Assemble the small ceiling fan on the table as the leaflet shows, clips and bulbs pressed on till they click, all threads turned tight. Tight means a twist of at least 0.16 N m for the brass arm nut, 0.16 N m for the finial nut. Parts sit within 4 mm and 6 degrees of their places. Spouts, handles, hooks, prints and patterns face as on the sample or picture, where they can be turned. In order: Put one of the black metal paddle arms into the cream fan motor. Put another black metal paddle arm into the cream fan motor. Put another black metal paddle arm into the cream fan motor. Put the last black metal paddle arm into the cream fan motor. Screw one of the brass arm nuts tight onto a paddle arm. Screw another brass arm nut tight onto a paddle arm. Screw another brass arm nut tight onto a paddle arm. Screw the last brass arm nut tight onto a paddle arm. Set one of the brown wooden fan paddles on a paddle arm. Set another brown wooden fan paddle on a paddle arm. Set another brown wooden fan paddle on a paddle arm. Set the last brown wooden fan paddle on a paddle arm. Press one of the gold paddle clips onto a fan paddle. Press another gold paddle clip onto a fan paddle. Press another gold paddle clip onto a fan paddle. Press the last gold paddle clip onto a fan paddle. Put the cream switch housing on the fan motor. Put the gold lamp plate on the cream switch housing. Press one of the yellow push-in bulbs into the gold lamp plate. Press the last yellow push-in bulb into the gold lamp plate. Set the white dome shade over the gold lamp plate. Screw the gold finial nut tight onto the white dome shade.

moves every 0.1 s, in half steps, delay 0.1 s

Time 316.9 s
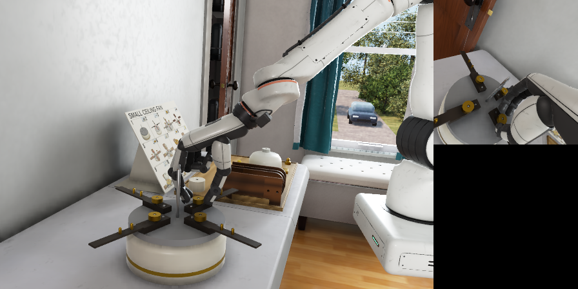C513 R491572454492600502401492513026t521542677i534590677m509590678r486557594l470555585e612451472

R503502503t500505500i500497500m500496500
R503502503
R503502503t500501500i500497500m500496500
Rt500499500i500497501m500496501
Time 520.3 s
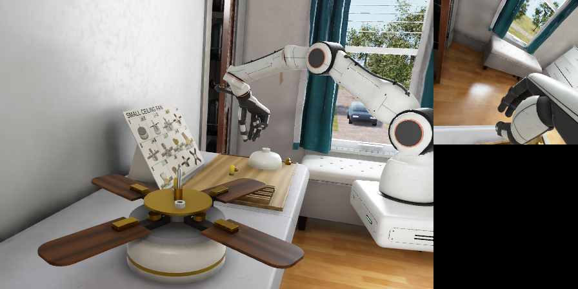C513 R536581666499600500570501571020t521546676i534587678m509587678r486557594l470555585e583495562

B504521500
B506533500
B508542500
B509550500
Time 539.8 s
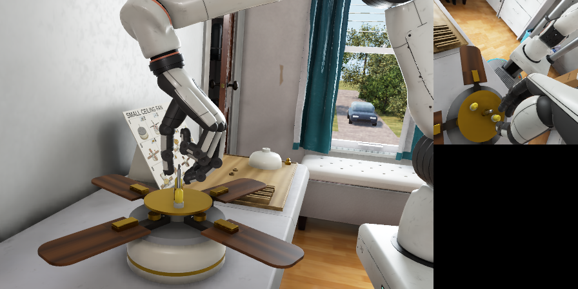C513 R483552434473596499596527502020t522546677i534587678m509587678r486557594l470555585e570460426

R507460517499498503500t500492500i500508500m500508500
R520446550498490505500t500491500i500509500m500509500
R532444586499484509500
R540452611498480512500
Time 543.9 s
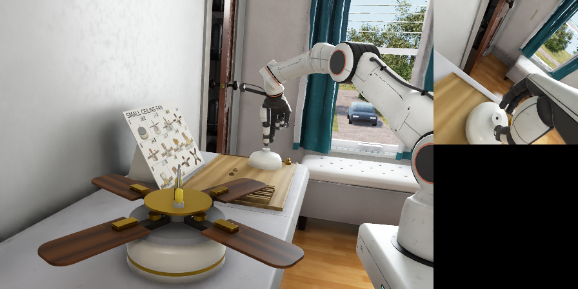C513 R551575628500600500526500597038t521537677i534597678m509596678r486557594l470555585e584497498

hold
hold
hold
R502508506
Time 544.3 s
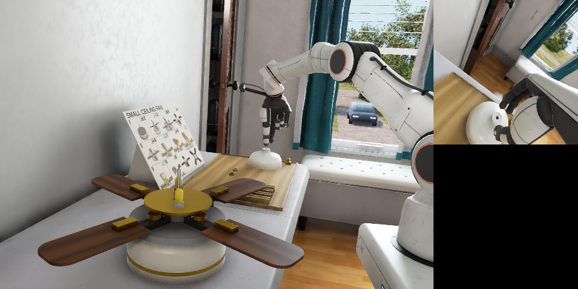C513 R551575627500600500526500597038t521537677i534597678m509596678r486557594l470555585e583497498

R503520514
R503534512
R501536504
R500530500
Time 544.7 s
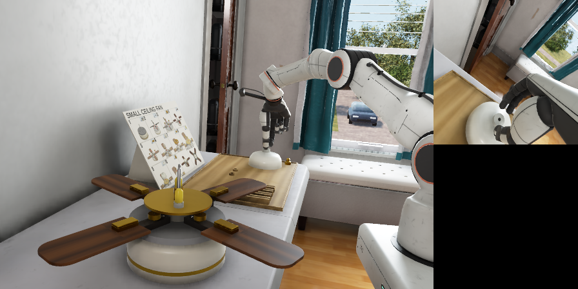C513 R552580630500600499526501597038t521537677i534597678m509596678r486557594l470555585e583501500

R499518498
R501508497
R501500497
hold
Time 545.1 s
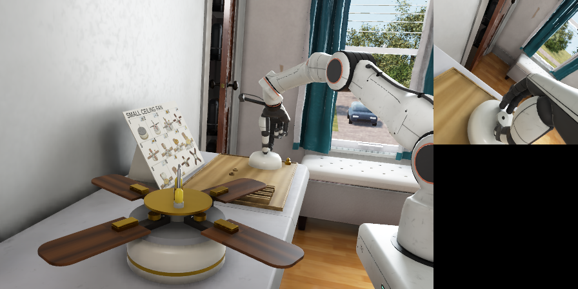C513 R552584630500600500526500597038t521537677i534597678m509596677r486557594l470555585e583503500

hold
Rt500506500i500495500m500496501
hold
Ri500495500m500496500
Rt500500499i500495500m500494500
Ri500495500
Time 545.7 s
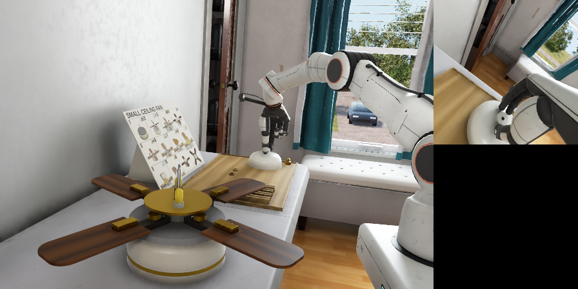C513 R552584630500600500526500597032t522539677i534592678m509594678r486557594l470555585e583503500

Rt500502500i500499500m500498500
Rt500509498i500499499m500498498r500500499l500500499
Rt501514497i499497498m500496497r500500496l500500496
Rt501518496i499494498m499494497l501500496
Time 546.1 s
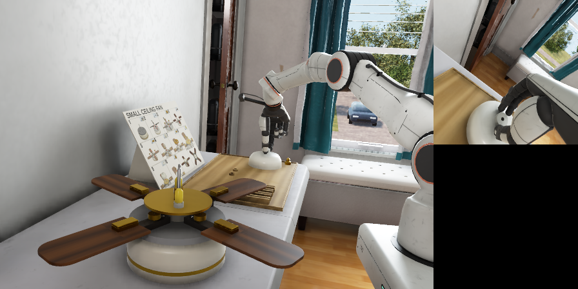C513 R552584630500600500526500597030t521539677i534588678m509591678r486557594l470555585e583503500

Rr500500496l501501496
Rr500500496l501501496
Ri499493499r500500496
R502498499r500501496l500501497
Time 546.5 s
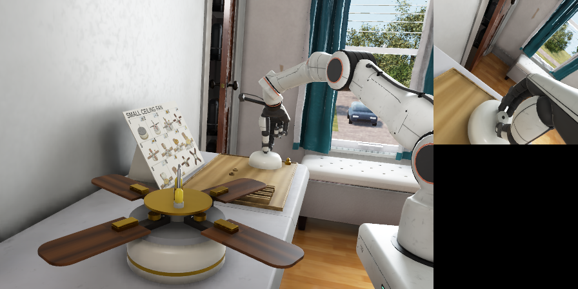C513 R552584630500600500526500597023t521544676i534588677m508587676r486557589l470556580e583502500

R501488497i499493498r499501496l500501497
R501476497
R501460497t502514496i499491497m500496499r499501496l500501497
R501456497
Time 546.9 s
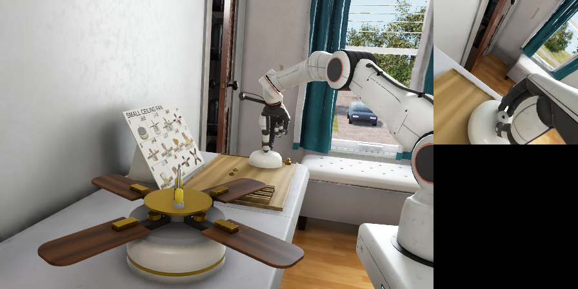C513 R552582630500600500526500597022t521544676i534589678m508587676r486558584l470557576e583502500

R501462497
R501476497r500502498l500501498
hold
hold
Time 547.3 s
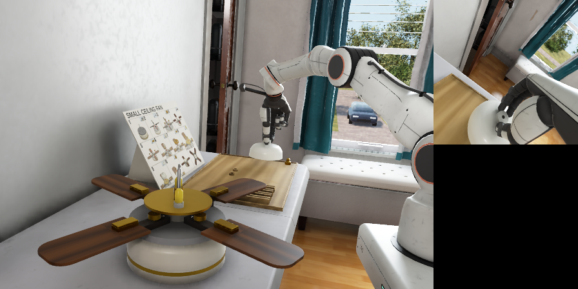C513 R552574630500600500526500597022t521545676i534588678m508587676r486559581l469558573e583500499

hold
R500478496
R497456488
R489428468498500501500
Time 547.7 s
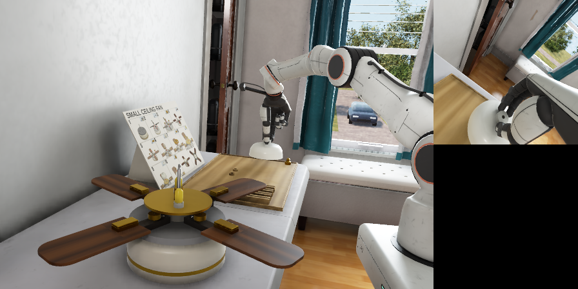C513 R552573629500600500526500597022t521545676i534588678m508587676r486560580l469559572e583500499

R479416442496502500500
R470414419494502500500
R466426402492502501500
R461438391489504500500
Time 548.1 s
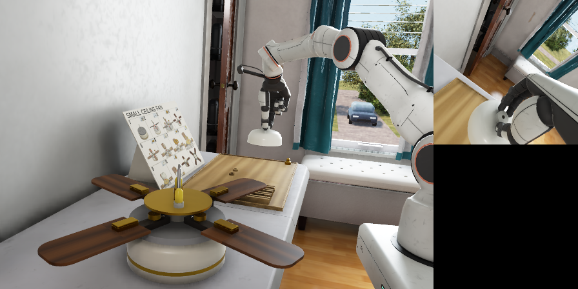C513 R547557618500600498527502596022t521545676i534588678m508587676r486560580l469559572e583487491

R460446387491504499500
R459454385490504497500
R457458379490504497500
R457464379490504497500
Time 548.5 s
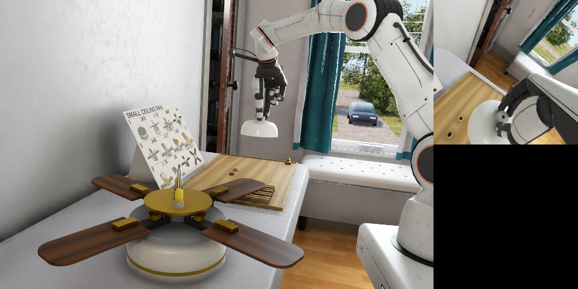C513 R538545595499600493530507595022t521545676i534588678m508587676r486560580l469559572e583472475

R457466379492506497500
R457470379492506497500
R456472378492506497500
R457474379494506496500
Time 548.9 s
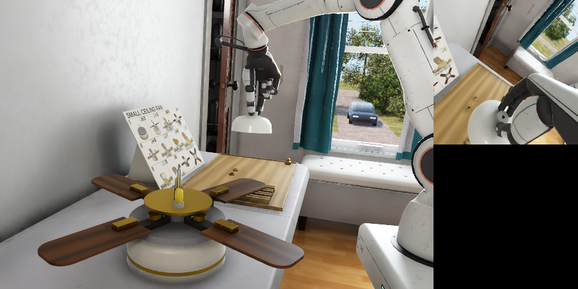C513 R529538569500599489534510594022t521545676i534588678m508587676r486560580l469559572e584462460

R455476376497506497500
R456480373497506497500
R457480375497506497500
R455482374497506497500
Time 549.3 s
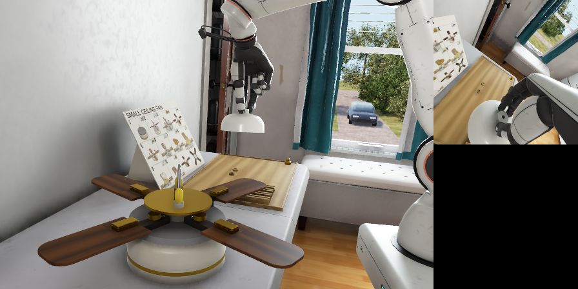C513 R519533543501599489538510592022t521545676i534588678m508587676r486560580l469559572e586457448

R456484378499508496500
R455486376499508496500
R455488376499508498500
R456488373501508497500
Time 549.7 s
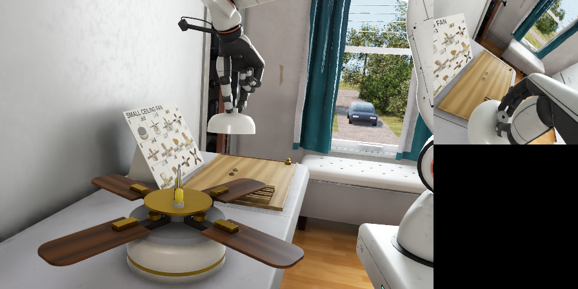C513 R509530517502599490544508590022t521545676i534588678m508587676r486560580l469559572e586455439

R456490373501508497500t502513497i498490497r500501499
R455492374502508499500
R456494378503508501500
R456494371503508501500
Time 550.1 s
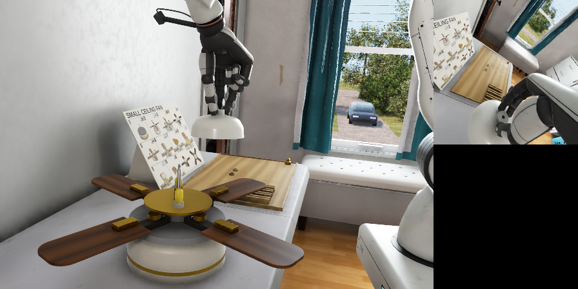C513 R499528491503600493549505587022t521544676i534588678m508587676r486561580l469559572e584455433

R456498373504508500500
R457500375504508500500
R459504379505508502500
R464506392503506503500
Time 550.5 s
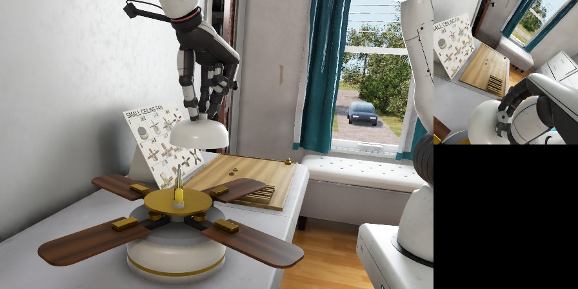C513 R489527463501600498555501584022t521544676i534588678m508587676r486561579l469559572e577457427

R469510411503504503500
R479512442501504502500
R489512466
R497508486
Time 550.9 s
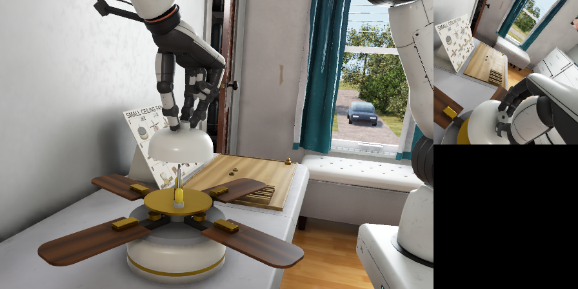C513 R482529444500600503558498581022t521544676i534588678m508587676r486561579l469559572e570460421

hold
hold
hold
hold
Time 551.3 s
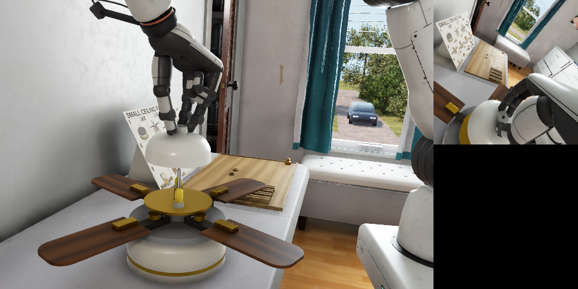C513 R481530442500600502559499581022t521544676i534588678m508587676r486561579l469559572e569461420

hold
R503498503
hold
R503496503
hold
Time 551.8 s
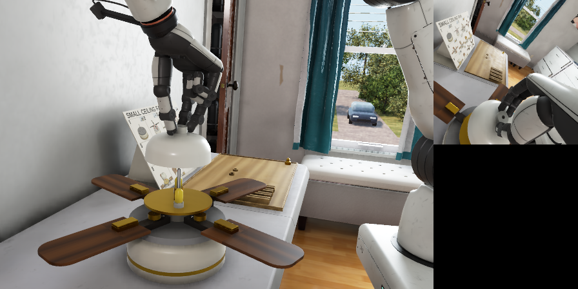C513 R481530443500600501558499581022t521544676i534588678m508587676r486561579l469559572e569461421

hold
R503516503501500502500
R503536503
R505554502
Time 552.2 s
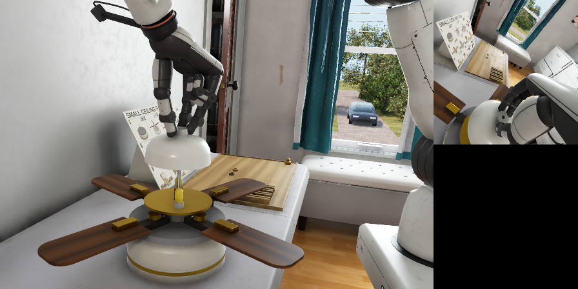C513 R481533443499600502558499581022t521544676i534588678m508587676r486561579l469559572e569461421

R503558503499500503500
R503552503
R504538500
R504526500
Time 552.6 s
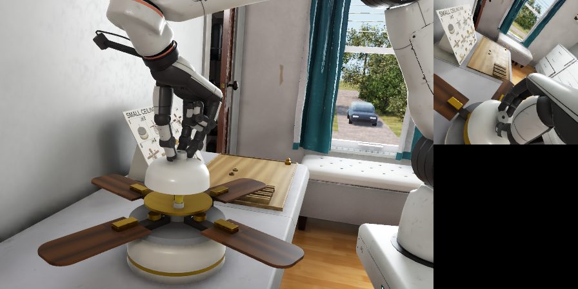C513 R482545443498600501558500581022t521544676i534588678m508587676r486561579l469559572e569461421

R503518501
hold
hold
hold
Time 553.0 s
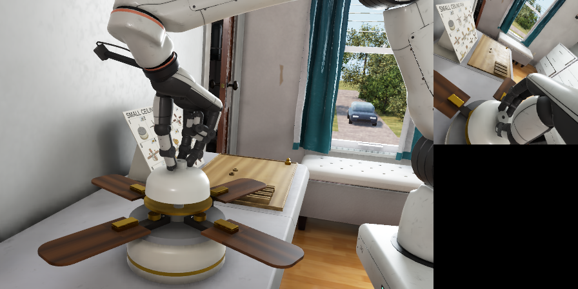C513 R482548443498600501558500581022t521544676i534588678m508587676r486561579l469559572e568461421

R503498501
R503500501
R503508501
R503518501
R501522502
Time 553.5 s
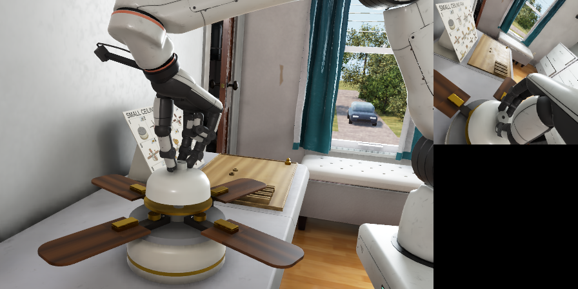C513 R482550443498600501558500581022t521544676i534588678m508586676r486561579l469559572e568461421

R501516502t504514496i498490497m501497499
R503506503
hold
R501502502
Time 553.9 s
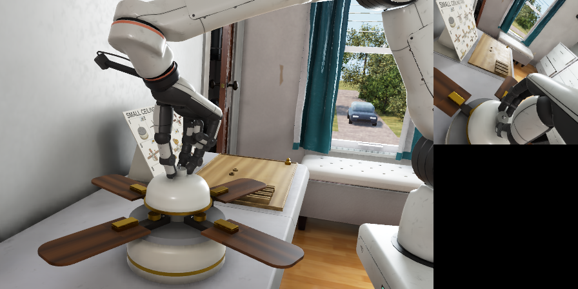C513 R482553443498600502558500581022t521543677i534587678m509586676r486561579l469559572e567462421

R501502502
Rt502511497i499493498m500499500
Rt501504499i499498499
Rt500499500i500501500m500501500
Rt500499500i500502500
Rt500498500i500502500m500503500
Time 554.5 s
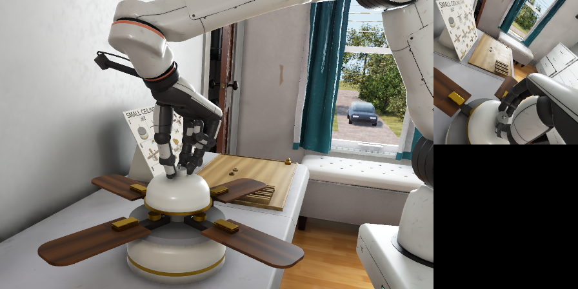C513 R482553443498600502558500581024t521542677i533588677m509586676r486561579l469559572e567462420

R501502502500502500500t501498500i500503500m500503500
Rt501495500i500506501m500507501r500499502l500499502
Rt501495500i500508501m500507501
Rt501495500i500507501m500507502r500497509l500499506
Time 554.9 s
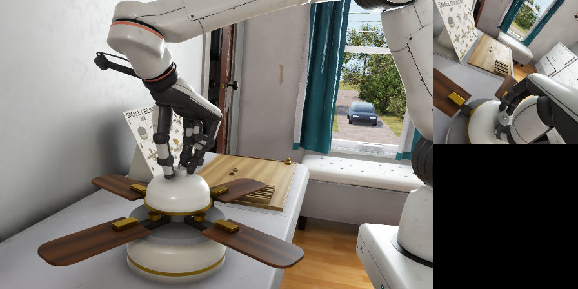C513 R481553443498600502559499581033t521538677i533593678m509592676r486560580l469558573e567462421

Rt500499500i500505500m500505502r500498506l502496506
Rt500501500i500501500m500505502l501498507
Ri500499500r500500503l500501504
R503498501i500498500l500501504
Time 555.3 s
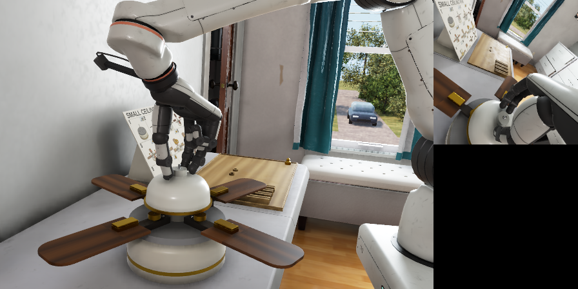C513 R482553443498600502559499581040t522536677i533598678m509597678r486558587l469555580e566462421

Rm500503501r500500503
Rm500502501r500500503l501499503
Rm500501501r500500503
Rm500500501r500500503
R502498499m500499500r500499502
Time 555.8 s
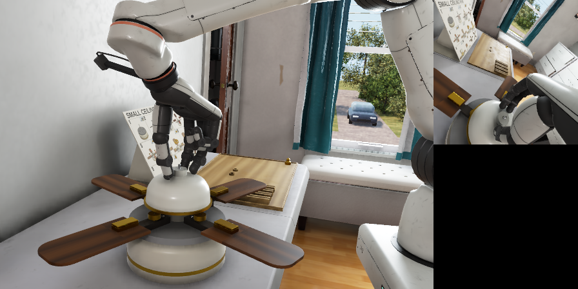C513 R482553444498600502559499581040t522537677i533597678m509599679r486558592l470556585e567462421

R502494499
R503480501m500498499
R503464501m500498499
R504450505
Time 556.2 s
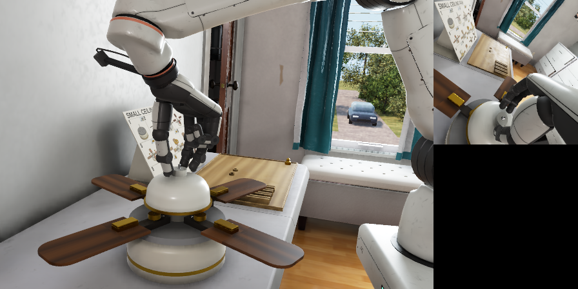C513 R482550443498600502559500581039t522537677i533596678m509598678r486557594l470556585e567462421

R508446514497498499500m500499500
R522454545492494497500m500499500
R536464580488490496500
R548474606483486496500
